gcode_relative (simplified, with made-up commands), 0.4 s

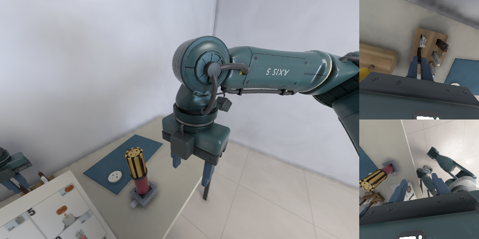R 287 -63 303, 0 1 -100, -71 -70 0, 64. L 457 511 103, 0 0 -100, 75 -66 0, 10. Base. Head -9 29. Camera 119 -13 528, 86 -13 -49, -15 -99 0

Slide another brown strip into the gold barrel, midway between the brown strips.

T2 G91 G1 X-2.9 Y-19.3 Z55.4 A0.0 B-0.1 C6.1 S0.0
